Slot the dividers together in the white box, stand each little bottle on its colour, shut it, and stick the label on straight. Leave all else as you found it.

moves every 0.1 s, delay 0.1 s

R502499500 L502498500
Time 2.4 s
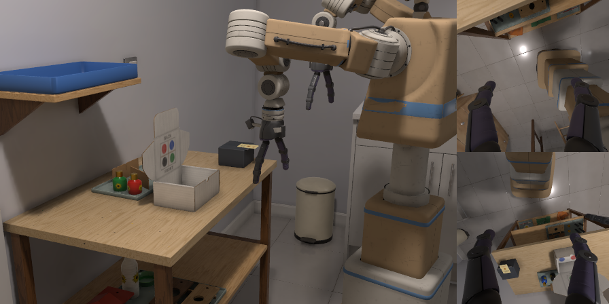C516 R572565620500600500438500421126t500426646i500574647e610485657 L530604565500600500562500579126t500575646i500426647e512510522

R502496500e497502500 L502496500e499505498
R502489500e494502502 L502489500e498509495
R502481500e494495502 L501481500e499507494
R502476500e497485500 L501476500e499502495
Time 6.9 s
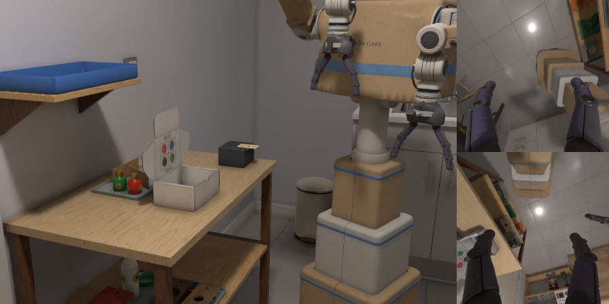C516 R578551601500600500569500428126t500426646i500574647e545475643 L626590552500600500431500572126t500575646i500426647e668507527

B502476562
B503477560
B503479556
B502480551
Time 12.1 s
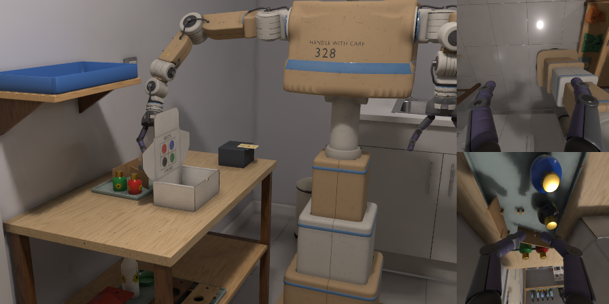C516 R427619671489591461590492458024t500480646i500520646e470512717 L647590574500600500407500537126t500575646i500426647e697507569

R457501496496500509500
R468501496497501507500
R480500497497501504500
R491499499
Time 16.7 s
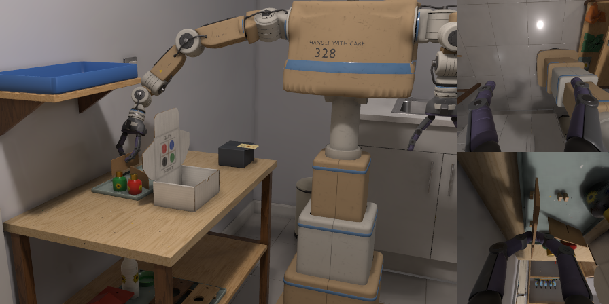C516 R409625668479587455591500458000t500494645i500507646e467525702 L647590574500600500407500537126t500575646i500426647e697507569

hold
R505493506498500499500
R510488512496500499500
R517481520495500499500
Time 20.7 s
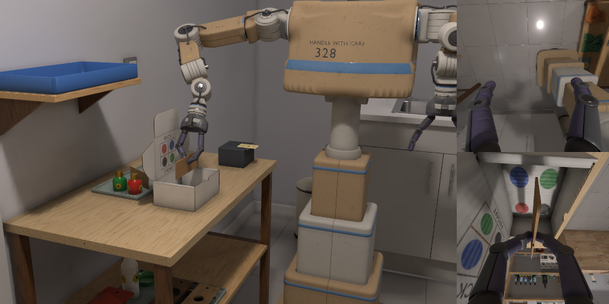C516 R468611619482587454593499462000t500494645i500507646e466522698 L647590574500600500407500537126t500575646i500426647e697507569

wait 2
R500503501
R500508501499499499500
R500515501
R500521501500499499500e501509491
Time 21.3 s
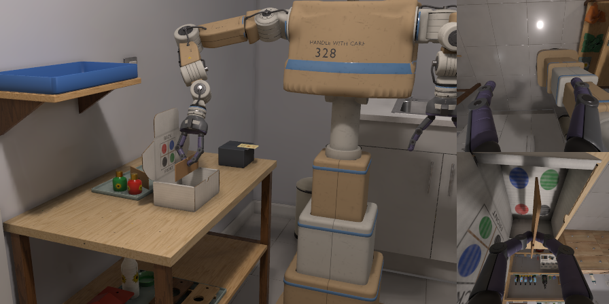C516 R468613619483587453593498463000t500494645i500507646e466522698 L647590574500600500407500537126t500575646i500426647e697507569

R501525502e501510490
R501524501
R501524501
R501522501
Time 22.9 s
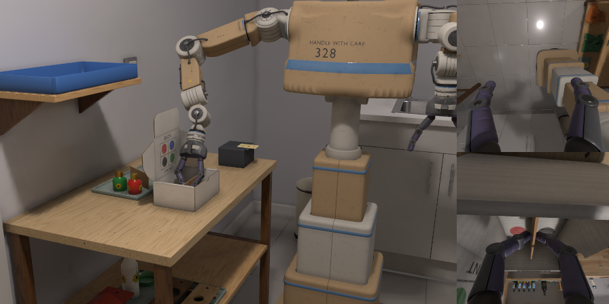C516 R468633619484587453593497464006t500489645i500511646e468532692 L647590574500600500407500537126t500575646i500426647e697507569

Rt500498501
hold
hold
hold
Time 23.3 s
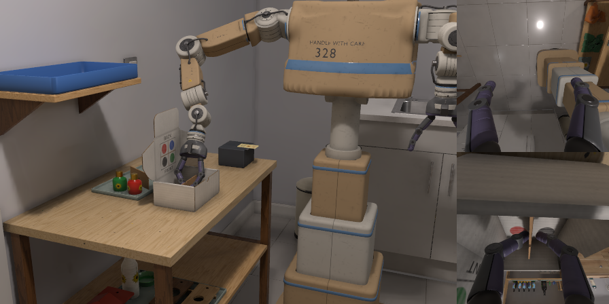C516 R468633619484587453593497464010t500486646i500513646e468532692 L647590574500600500407500537126t500575646i500426647e697507569

hold
R501495501499500500500t500496500i500504501
R502491500t500494500i500506501
R502486500t500494500i500506501
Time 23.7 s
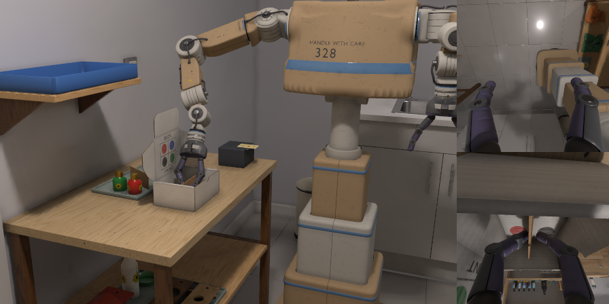C516 R468632619484587453593497464012t500485646i500514646e468532692 L647590574500600500407500537126t500575646i500426647e697507569

R501482501i500504500
R501480501
R501481502500500499500
R505485506501498499500
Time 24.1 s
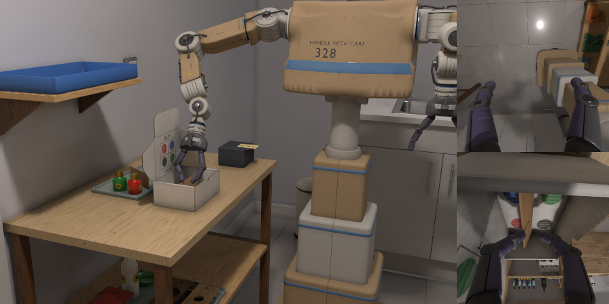C516 R468626619484587453593497464024t500479646i500519647e467528695 L647590574500600500407500537126t500575646i500426647e697507569

R511489513502496500500
R518488523503493500500
R525486533505490500500
R527485538505489500500
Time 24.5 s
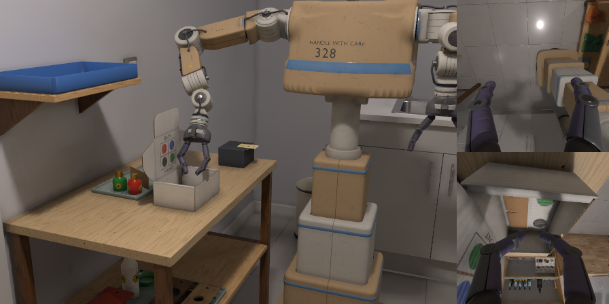C516 R473620625488588454595497469024t500479646i500520647e466523700 L647590574500600500407500537126t500575646i500426647e697507569

R526485543505488499500
R521487545504488498500
R516491547503487497500
R507494547501487498500
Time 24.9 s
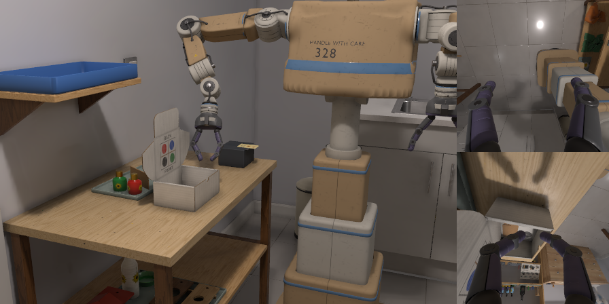C516 R484614643496591459599498486024t500479646i500520647e468514711 L647590574500600500407500537126t500575646i500426647e697507569

R497497546498488498500
R484501540495488499500e510480519
R471503532492487501500e508489514
R461505521491487503500
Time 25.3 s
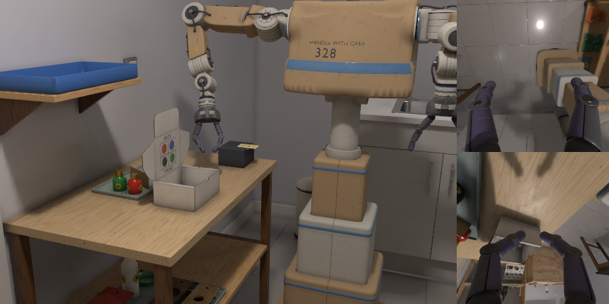C516 R482614662506590458600496506024t500479646i500520647e472502722 L647590574500600500407500537126t500575646i500426647e697507569

R454505510490488504500
R452505498491489503500
R451504490492489504500
R452502484493489504500
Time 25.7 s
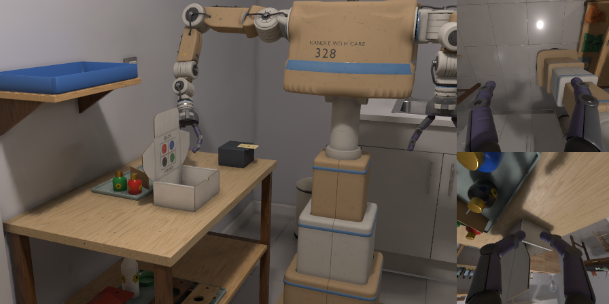C516 R463616667511584447597502525024t500479646i500520647e472505721 L647590574500600500407500537126t500575646i500426647e697508569

R454501482496489505500
R458502481500489506500
R463504482503489507500
R468506482507490508500
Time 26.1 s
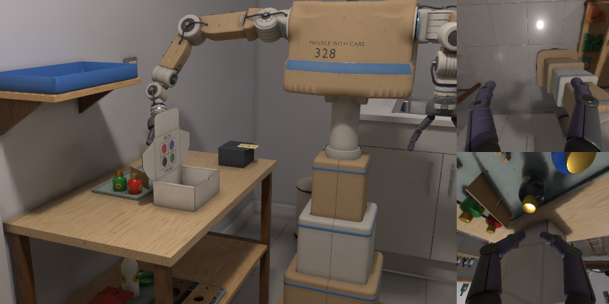C516 R442618659516581444590510541024t500479646i500520647e468515712 L647590574500600500407500537126t500575646i500426647e697508569

R472508483510491509500
R477508485511491509500
R479507486511491509500
R484505490509493507500
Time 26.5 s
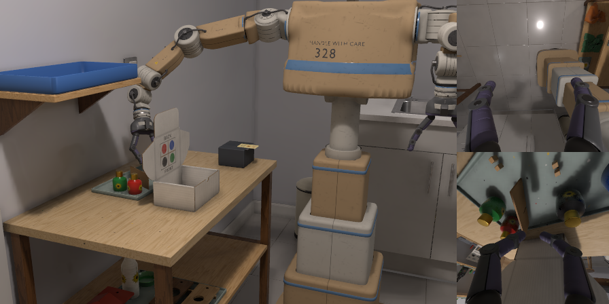C516 R429622652514589457582515556024t500479646i500520647e466524697 L647590574500600500407500537126t500575646i500426647e697508569

R490502494506496505500
R496500497504498503500
R500499500
hold
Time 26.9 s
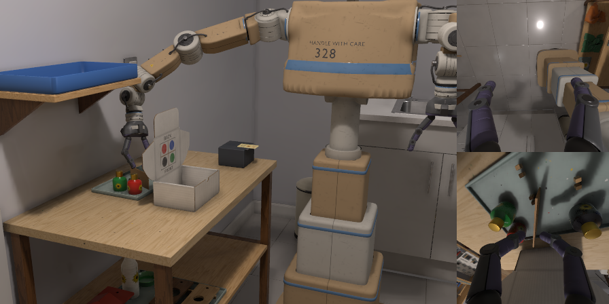C516 R424624649511593466576514563024t500479646i500520647e467528685 L647590574500600500407500537126t500575646i500426647e697507569

hold
R504496504500503499500t500495500i500506500
R508492507501506498500t500483500i500517500
R513487512502509496500t500472500i500528500
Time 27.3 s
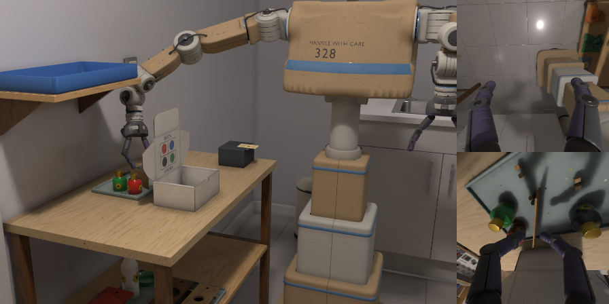C516 R424624649510594466577514562027t500478646i500521647e466527685 L647590574500600500407500537126t500575646i500426647e697507569

R516483516503513494500t500469500i500532500
R518482518503515493500t500479499
R521483518504515492500
R523485518505516493500
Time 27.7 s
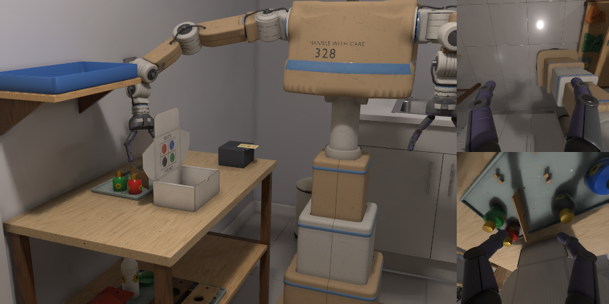C516 R430618655512594468588505547093t500444647i500554648e465519698 L647590574500600500407500537126t500575646i500426647e697507569

R524488518505516494500
R526490518506516495500
R527492517506517495500
R527494515505517496500
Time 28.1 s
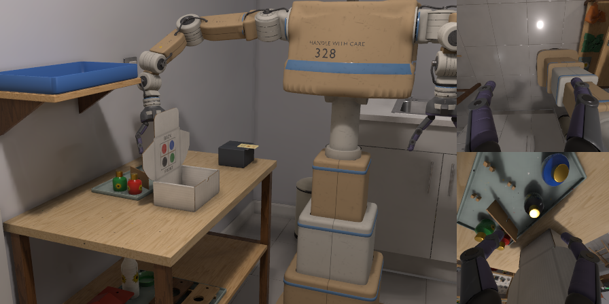C516 R438613662513595472596495527099t500442646i500557647e468513710 L647590574500600500407500537126t500575646i500426647e697508569

R526495512504517496500
R526496509504517497500
R526498507504517497500e506498514 Le499500499
R525499504503518497500
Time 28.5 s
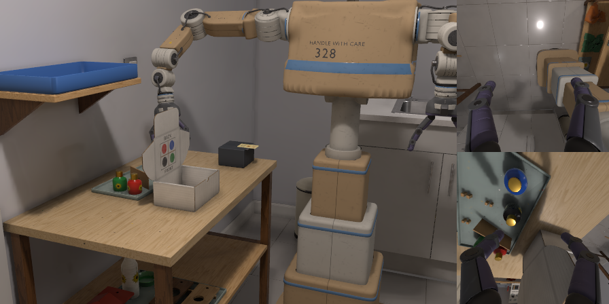C516 R451611668511597477599488497100t500442646i500558647e471508719 L647590574500600500407500537126t500575646i500426647e697508569

R524499501502518498500
R523499498502518498500
R522499495502518498500
R520499493502518498500
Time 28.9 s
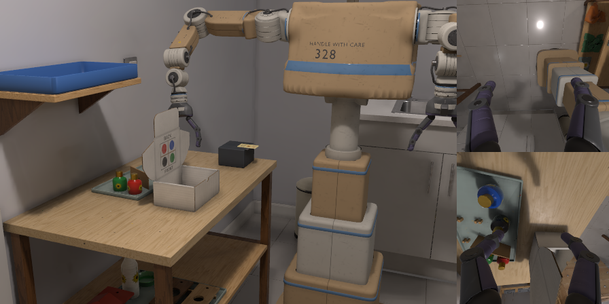C516 R461612669508597478594486469100t500442646i500558647e473507723 L647590574500600500407500537126t500575646i500426647e697507569

R519500492502518498500
R519500490502518498500
R519500489502518498500
R518500487502518498500
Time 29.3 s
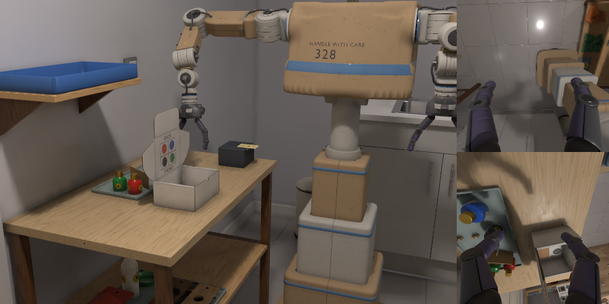C516 R469612665504598480582485444100t500442646i500558647e472508722 L647590574500600500407500537126t500575646i500426647e697507569

R516500487502518499500
R515500485501519499500
R514501485501518499500
R511501484502518499500
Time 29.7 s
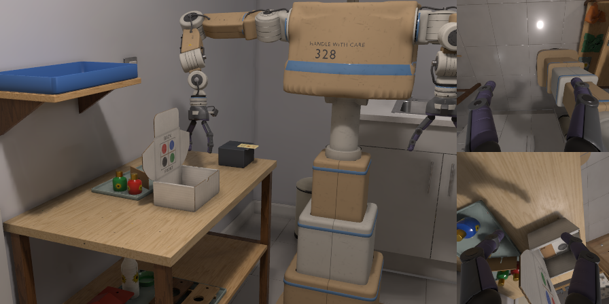C516 R476613659501598481562485423100t500442646i500558647e469511716 L647590574500600500407500537126t500575646i500426647e697507569

R509501482503519499500e491508471
R506502481502518499500e493507469
R504502480502518500500e494507468
R501502479503518500500
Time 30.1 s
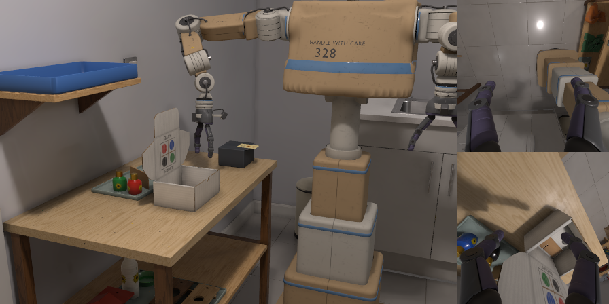C516 R480614651498599485539487409100t500442646i500558647e466514705 L647590574500600500407500537126t500575646i500426647e697507569

R497501478503519500500
R493500477503518501500
R489501477503518502500
R486501476504518502500
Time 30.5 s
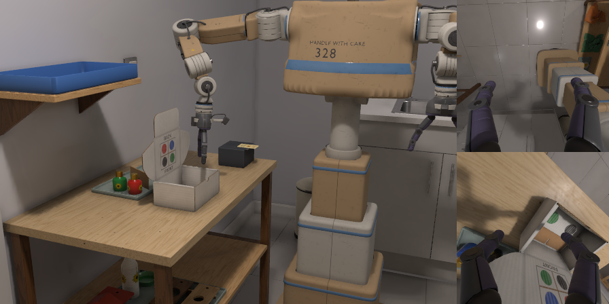C516 R478615641494599491512491401100t500442646i500558647e465518691 L647590574500600500407500537126t500575646i500426647e697507569

R484501476504518503500
R482500477503518504500
R480500477503518504500
R480503478503516504500
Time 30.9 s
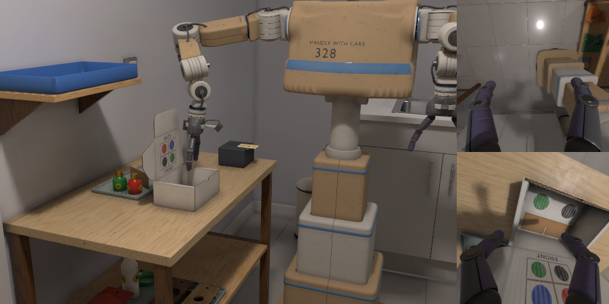C516 R470616630489599498485497401100t500442646i500558647e466520676 L647590574500600500407500537126t500575646i500426647e697507569

R482506480503514504500e511504466
R486513486502511503500
R491520491501507503500
R496526497500503502500
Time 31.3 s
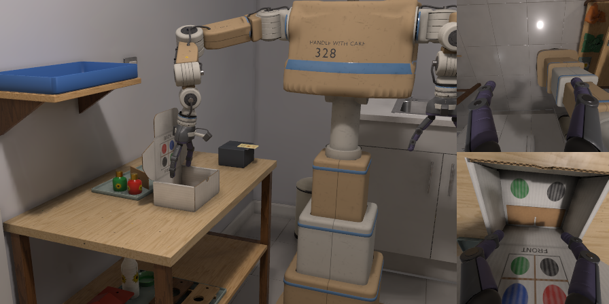C516 R462620622485599506463500407100t500442646i500558647e470522663 L647590574500600500407500537126t500575646i500426647e697507569

R499528500
R501522501
R501514501
R501505501
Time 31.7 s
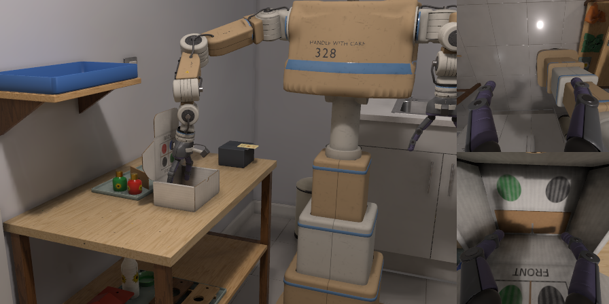C516 R461632621484598507461500408100t500442646i500558647e474529658 L647590574500600500407500537126t500575646i500426647e697507569

R501500501
hold
hold
R501503501
R501508502
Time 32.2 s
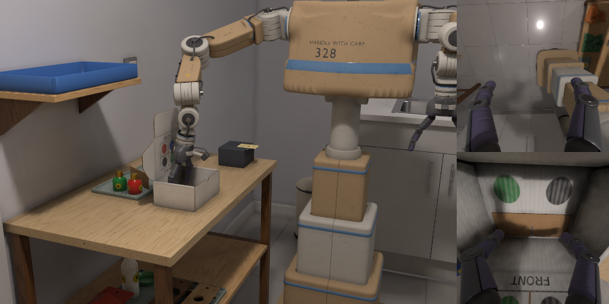C516 R461634621484598507461500408100t500442646i500558647e474530658 L647590574500600500407500537126t500575646i500426647e697507569

R501511502499499500500
R501511501
R501509501499500500500
R501505501499502500500
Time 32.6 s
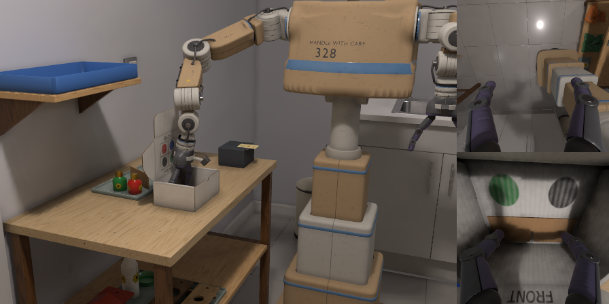C516 R461639621484599506462499408100t500442646i500558647e476533658 L647590574500600500407500537126t500575646i500426647e697507569

R503503500500505500500i500501500
R505503499500508500500
R505503499500509500500t500501501
R505503500500508500500
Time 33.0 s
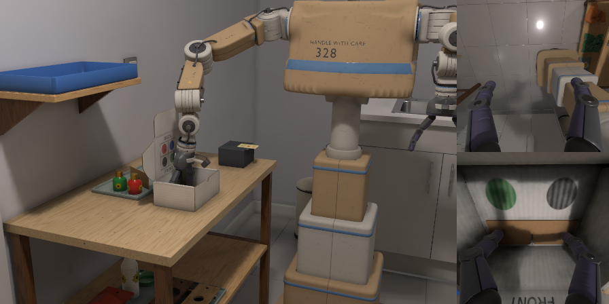C516 R462639620484598507456499410102t500440645i500558647e477534657 L648590574500600500407500537126t500575646i500426647e697507569

hold
R502503502499502500500t500503501
Ri500498500
Rt500503501
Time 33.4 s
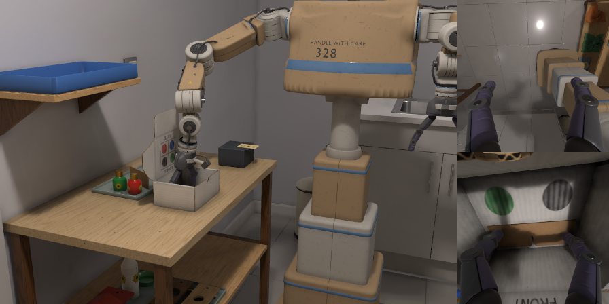C516 R463639620485598508449499414103t500440646i500560646e477535656 L648590574500600500407500537126t500575646i500426647e697507569

Rt500503501
R502503501i500497501
R503503501
R504503500t500504501i500496501
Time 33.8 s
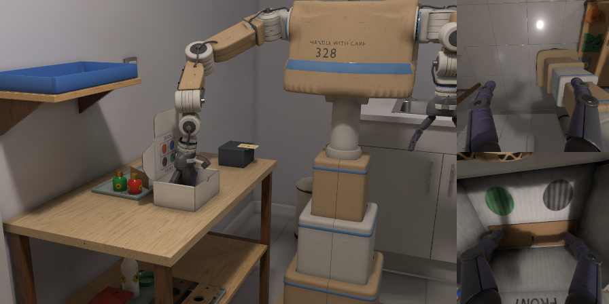C516 R463639620485599509449500414103t500440646i500560646e478535655 L648590574500600500407500537126t500575646i500426647e697507569

R505503499
R505503500i500494501
R504503500t500507501i500489502
Rt500508500i500488501
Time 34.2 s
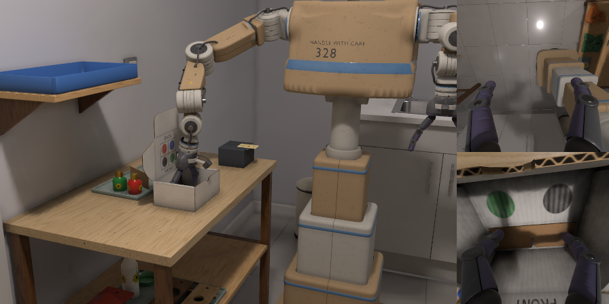C516 R464639620485599508449500414100t500442646i500558647e478535655 L648590574500600500407500537126t500575646i500426647e697507569

R502503501499500500500t500506500i500492501
Rt500503500i500496500
Ri500501500
Rt500499500i500503500
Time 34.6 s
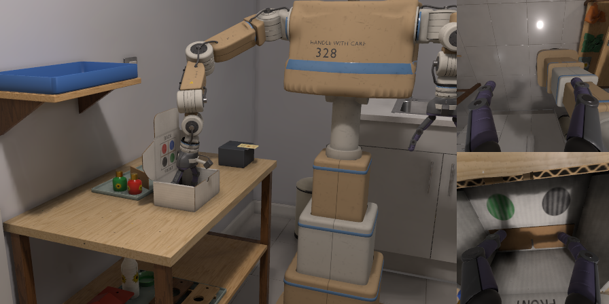C516 R465639619485599508449499414090t500445646i500551647e478535655 L648590574500600500407500537126t500575646i500426647e697507569

R500500503t500498500
R500498504500499499500i500504500
R499497503499496497500t500498500
R498496503498492495500t500497500i500504500
